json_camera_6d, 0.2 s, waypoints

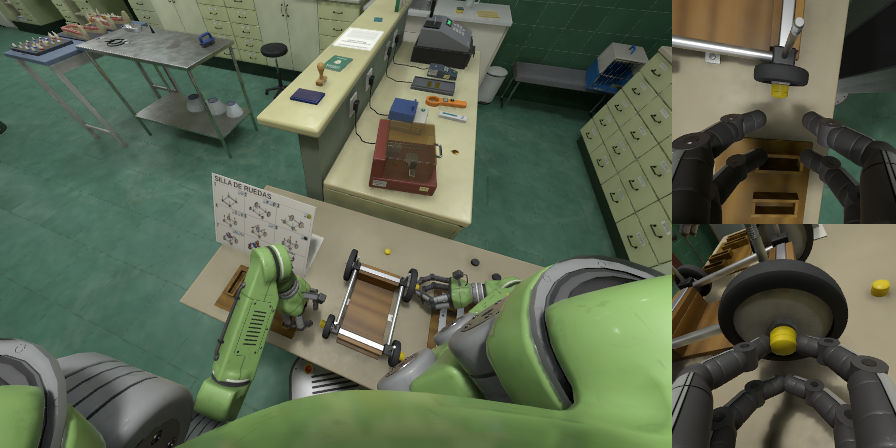R 279 224 745, -85 12 51, 34 -60 72, 16, tips 18 -16 146, 18 16 146, -18 5 142, -18 -5 142. L -84 254 639, 20 68 71, -28 73 -62, 29, tips 18 22 146, 18 -23 147, -18 -22 146, -18 23 147. Base. Head -8 56. Camera 795, 0 -56 -83
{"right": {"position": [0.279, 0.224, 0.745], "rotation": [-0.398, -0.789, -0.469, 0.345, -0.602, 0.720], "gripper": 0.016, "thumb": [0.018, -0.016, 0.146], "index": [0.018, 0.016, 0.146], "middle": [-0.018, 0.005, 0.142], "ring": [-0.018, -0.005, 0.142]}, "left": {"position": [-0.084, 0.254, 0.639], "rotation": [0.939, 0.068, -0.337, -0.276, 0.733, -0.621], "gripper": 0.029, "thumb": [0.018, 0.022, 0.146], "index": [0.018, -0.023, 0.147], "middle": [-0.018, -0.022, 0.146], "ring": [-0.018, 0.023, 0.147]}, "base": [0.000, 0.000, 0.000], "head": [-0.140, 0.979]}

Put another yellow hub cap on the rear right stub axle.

{"right": {"position": [0.277, 0.223, 0.746], "rotation": [-0.394, -0.785, -0.478, 0.345, -0.608, 0.715], "gripper": 0.020, "thumb": [0.018, -0.018, 0.146], "index": [0.018, 0.018, 0.146], "middle": [-0.018, 0.008, 0.143], "ring": [-0.018, -0.008, 0.143]}, "left": {"position": [-0.083, 0.254, 0.639], "rotation": [0.939, 0.068, -0.337, -0.276, 0.733, -0.621], "gripper": 0.029, "thumb": [0.018, 0.022, 0.146], "index": [0.018, -0.023, 0.147], "middle": [-0.018, -0.022, 0.146], "ring": [-0.018, 0.023, 0.147]}, "base": [0.000, 0.000, 0.000], "head": [-0.138, 0.979]}
